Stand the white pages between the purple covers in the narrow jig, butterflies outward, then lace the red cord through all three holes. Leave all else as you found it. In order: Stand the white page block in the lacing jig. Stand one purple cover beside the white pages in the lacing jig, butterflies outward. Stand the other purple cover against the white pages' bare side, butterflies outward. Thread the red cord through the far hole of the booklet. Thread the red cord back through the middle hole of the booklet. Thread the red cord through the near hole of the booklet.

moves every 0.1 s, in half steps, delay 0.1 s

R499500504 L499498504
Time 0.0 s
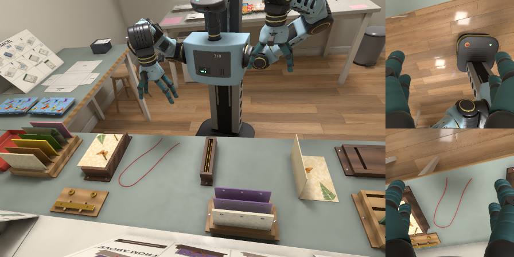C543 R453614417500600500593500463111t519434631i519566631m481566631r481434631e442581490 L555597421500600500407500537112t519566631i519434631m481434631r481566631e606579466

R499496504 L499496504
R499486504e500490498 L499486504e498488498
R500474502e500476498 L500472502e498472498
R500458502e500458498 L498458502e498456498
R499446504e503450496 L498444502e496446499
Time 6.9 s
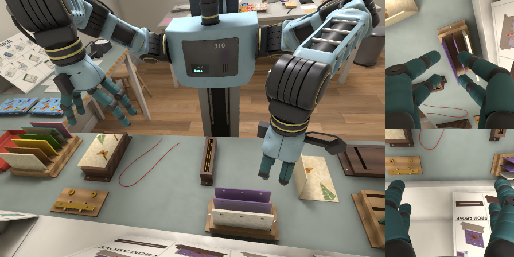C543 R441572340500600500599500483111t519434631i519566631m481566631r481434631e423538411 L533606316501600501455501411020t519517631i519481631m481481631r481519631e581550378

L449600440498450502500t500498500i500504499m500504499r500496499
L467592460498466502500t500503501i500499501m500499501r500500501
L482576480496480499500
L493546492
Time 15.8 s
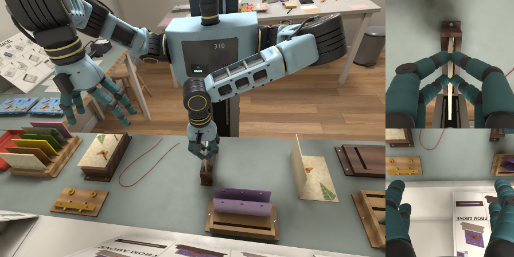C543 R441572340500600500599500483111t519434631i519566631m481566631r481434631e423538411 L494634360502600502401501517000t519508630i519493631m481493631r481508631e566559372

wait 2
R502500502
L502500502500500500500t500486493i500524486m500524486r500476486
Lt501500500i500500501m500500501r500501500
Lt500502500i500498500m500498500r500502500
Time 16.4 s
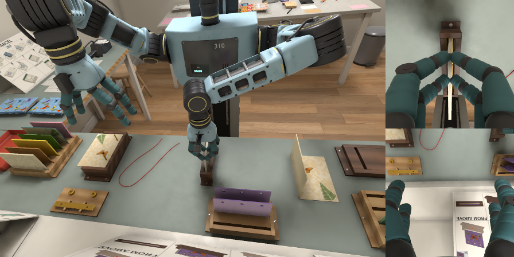C543 R441572340500600500599500483111t519434631i519566631m481566631r481434631e423538411 L494634360502600501401501517000t519508630i519493631m481493631r481508631e566559372

Lt500504500i500496500m500496500r500504500
Lt500507500i500492499m500491499r500506500
Lt500508500i500491499m500491499r500507500
Lt500504501i500494500m500494500r500505500
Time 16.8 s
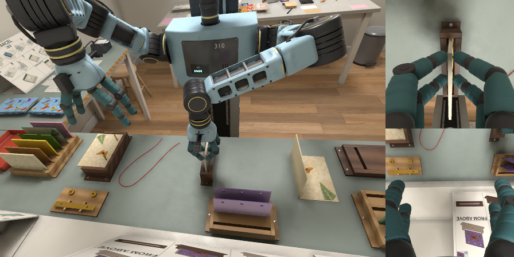C543 R441572340500600500599500483111t519434631i519566631m481566631r481434631e423538412 L494634360502600501401501517008t519513630i519488631m481488631r481513631e566559372

Li500498500m500498500r500502500
L502490500
L502476500500498500500
L510460490500486500500
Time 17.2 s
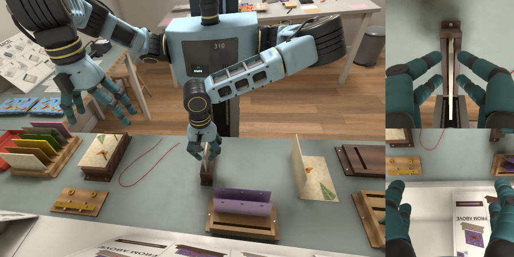C543 R441572340500600500599500483111t519434631i519566631m481566631r481434631e422538412 L494634360502600502401501517018t519517631i519483631m481483631r481517631e566559372

L524446472500468502500
L545448444498442502500e532476513
L564464419498414500500
L578482400498396500500
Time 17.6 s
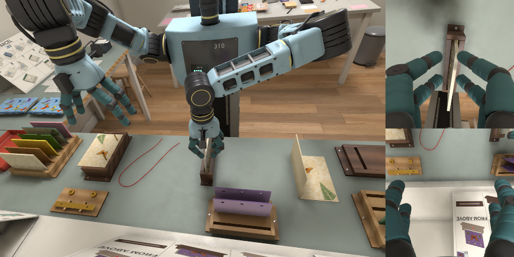C543 R441572340500600500599500483111t519434631i519566631m481566631r481434631e422538412 L497627356501600502400501502018t519517631i519483631m481483631r481517631e570556373

L586492391500384500500
L587496388498380500500
L589498388498380498500
L587500390498382498500
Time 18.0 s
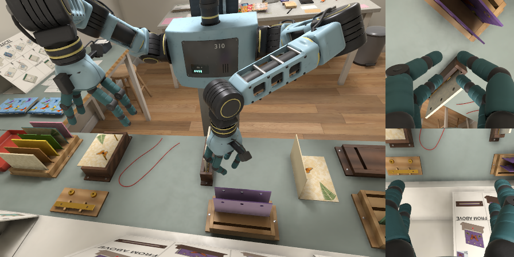C543 R441572340500600500599500483111t519434631i519566631m481566631r481434631e423538412 L510625338500600502417501444018t519517631i519483631m481483631r481517631e576556374

L582500395496388497500e497510493
L568506412496406497500e491510494
L550514439496434497500
L530530465498460498500
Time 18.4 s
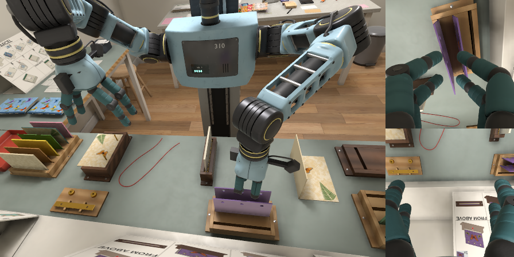C543 R442572340500600500599500483111t519434631i519566631m481566631r481434631e422538412 L523625321500600501467501406018t519517631i519483631m481483631r481517631e578558374

L513546486
L505552497
L502546502
L500532502
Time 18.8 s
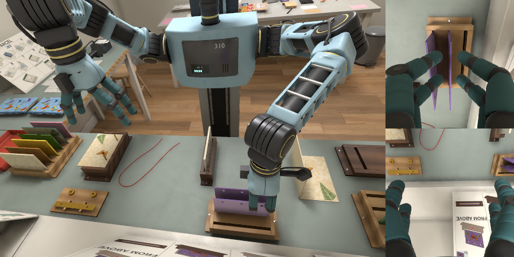C543 R441572340500600500599500483111t519434631i519566631m481566631r481434631e422538412 L527631316500600501484501401018t519517631i519483631m481483631r481517631e577561372

hold
hold
hold
hold
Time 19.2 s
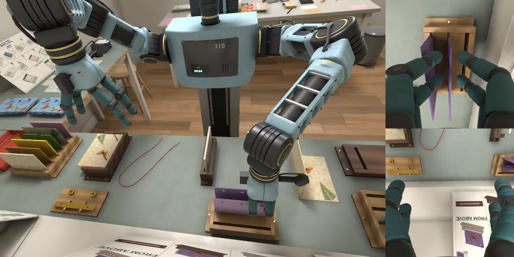C543 R441572340500600500599500483111t519434631i519566631m481566631r481434631e422538412 L527635316501600501484501401018t519517631i519483631m481483631r481517631e577562372

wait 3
Lt500494500i500505500m500505500r500495500
hold
Lt500494500m500505500r500495500
Lt500494500i500505500m500505500r500495500
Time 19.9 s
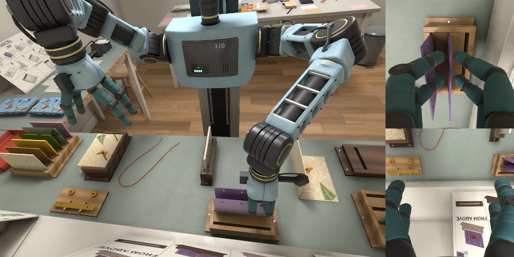C543 R441572340500600500599500483111t519434631i519566631m481566631r481434631e422538412 L527635316501600501484501401009t519512631i519487631m481486631r481513631e577562372

Lt500494500i500505500m500505500r500495500
Lt500494500i500505500m500505500r500495500
Li500505500m500505500r500495500
Lt500494497i500508497m500508497r500492497
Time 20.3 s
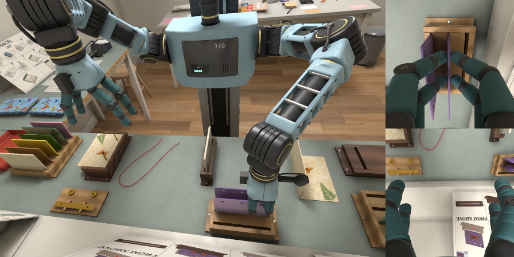C543 R441572340500600500599500483111t519434631i519566631m481566631r481434631e422538412 L527635316501600501484501401000t519506632i519491631m481491631r481508631e577562372

Lt500483489i500525485m500525485r500477485
Lt500473481i500537471m500537471r500464472
L502488502t500471478i500540465m500540465r500462466
L502470502t500472480r500463468
L502438502i500539466m500539466
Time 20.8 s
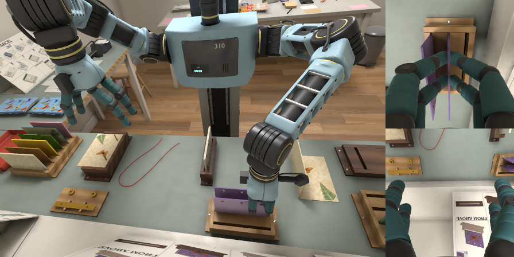C543 R441572340500600500599500483111t519434631i519566631m481566631r481434631e422538412 L527635316501600501484501401000t519504630i519493630m481493630r481505630e577562372

L500400502
L500372502
L501358504
L498370510500506500500
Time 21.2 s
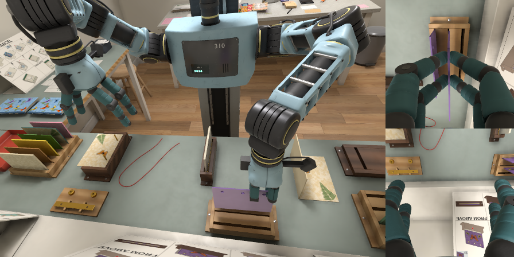C543 R442572340500600500599500483111t519434631i519566631m481566631r481434631e422538412 L527619316500600500484501401000t519504630i519493630m481493630r481505630e577557374

L492398521500516500500
L476434544500542500500e497468516
L455466576500574500500
L437486605500602500500
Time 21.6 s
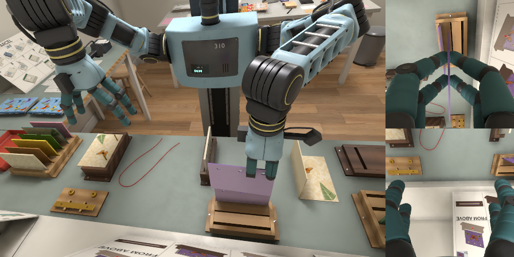C543 R441572340500600500599500483111t519434631i519566631m481566631r481434631e422538412 L525603320500600500471500404000t519504630i519493630m481493630r481505630e576551376

L426494626500620500500
L421498634500630500500
L420500636500634500500e495492505
L421512633502630502500e486498499
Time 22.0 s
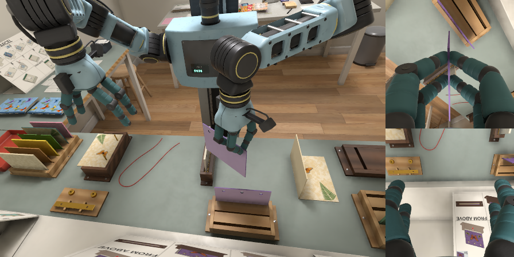C543 R441572340500600500599500483111t519434631i519566631m481566631r481434631e422538412 L513602339501600499418500442000t519504630i519493630m481493630r481505630e579548379

L424530627502624502500
L435562605502602500500
L454594574502570500500
L471606543502540500500
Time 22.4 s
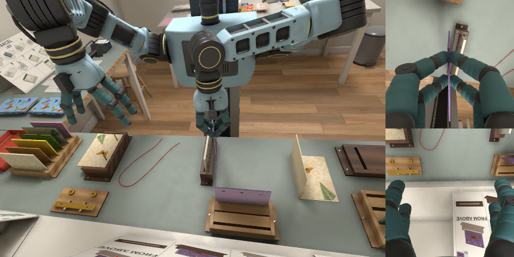C543 R441572340500600500599500483111t519434631i519566631m481566631r481434631e423538411 L501608358500600498400500504000t519504630i519493630m481493630r481505630e576548378

L485594521
L494564509
L499534506
hold
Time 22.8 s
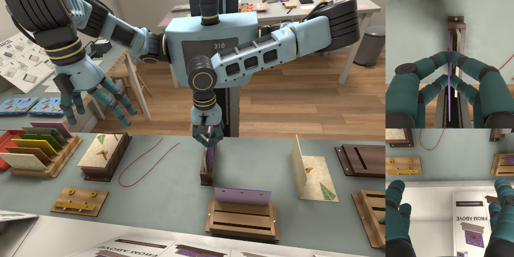C543 R441572340500600500599500483111t519434631i519566631m481566631r481434631e423538411 L498621362500600499401501516000t519504630i519493630m481493630r481505630e573553375

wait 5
L502500500
hold
hold
L496504499503502505500
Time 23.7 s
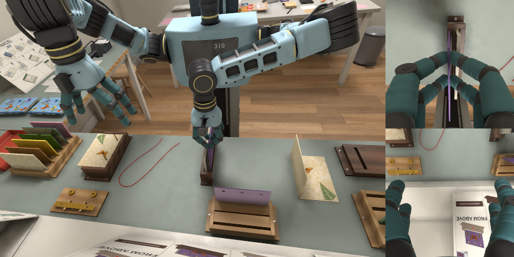C543 R441572340500600500599500483111t519434631i519566631m481566631r481434631e422538412 L498623362500600499401500516000t519504630i519493630m481493630r481505630e573554374

L491510496507502508500
L491512496506502509500
L492510498507502508500
L496510501
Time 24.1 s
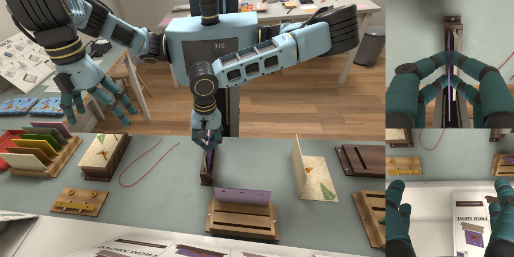C543 R441572340500600500599500483111t519434631i519566631m481566631r481434631e422538412 L497625361497600502402497517000t519504630i519493630m481493630r481505630e573556374

L500510502t499473481i500540465r500463469
L500508500500500502500
L500504498
L500502500498500502500
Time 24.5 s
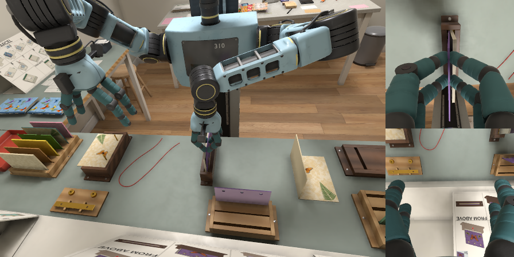C543 R441572340500600500599500483111t519434631i519566631m481566631r481434631e422538412 L496626361495600504402494518000t519504630i519493630m481493630r481505630e573557373

L502500502496500499500
L503500505495500497500
L505500505495500495500
L503500505497500493500
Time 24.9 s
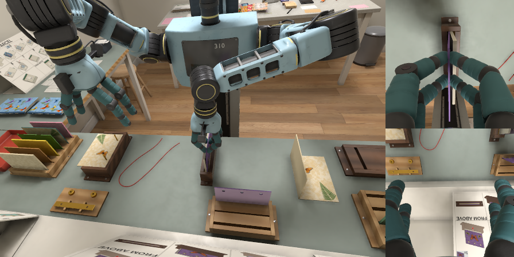C543 R441572340500600500599500483111t519434631i519566631m481566631r481434631e422538412 L496627361495600502402495518000t518504630i519493630m481493630r481505630e573557373

L499504504499500494500e481492502
L498510502499500494500e482496500
L497516504
L497520504
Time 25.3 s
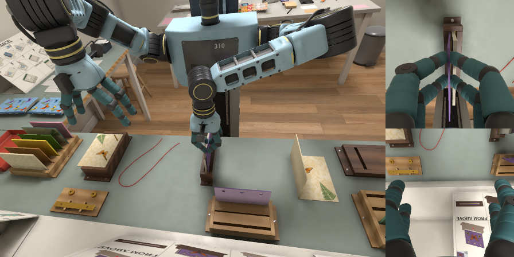C543 R441572340500600500599500483111t519434631i519566631m481566631r481434631e423538411 L496627361499600501402499518000t518504630i519493630m481493630r481505630e571556373

L497522504
L500520502
L500516502
hold
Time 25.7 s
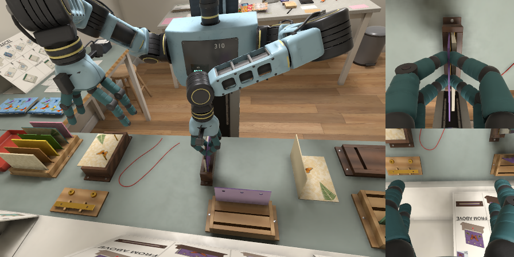C543 R441572340500600500599500483111t519434631i519566631m481566631r481434631e423538412 L496631361500600501402500518000t518504630i519493630m481493630r481505630e569557373

hold
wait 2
Lt500486492i500524485m500523485r500479487
Lt500501500i500501500m500500501r500501500
Lt500502500i500498500m500498500r500502500
